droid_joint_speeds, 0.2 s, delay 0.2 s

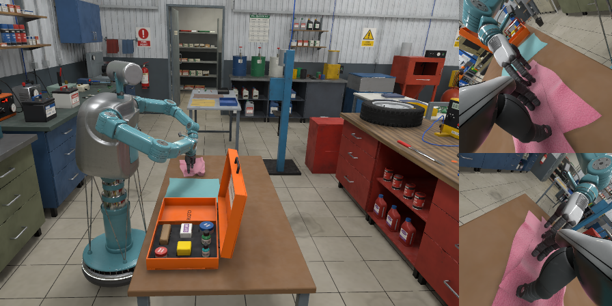R joints 78 26 -90 94 84 -47 -23, 459 8 816, 0 1 -100, 7 100 1, 60, tips 15 7 124, 21 82 125, 4 83 125. L joints 83 50 -96 101 101 -42 -42, 465 147 816, 0 -1 -100, -14 99 -1, 42, tips 16 -18 124, 21 -75 125, 4 -75 125. Torso joints 259. Base. Camera 592 -1813 1580, 5 94 -34, 100 -5 3

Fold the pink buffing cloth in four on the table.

[0.00, 0.02, 0.01, -0.01, 0.08, -0.05, -0.15, 0.40, 0.000, 0.000, 0.000, 0.000, 0.000, 0.000, 0.000, 0.000, 0.000, 0.02, -0.01, -0.04, 0.07, -0.14, 0.07, 0.20, 0.57, 0.000, 0.000, 0.000, 0.000, 0.000, 0.000, 0.000, 0.000, 0.000, 0.000, 0.000, 0.000, 0.00]
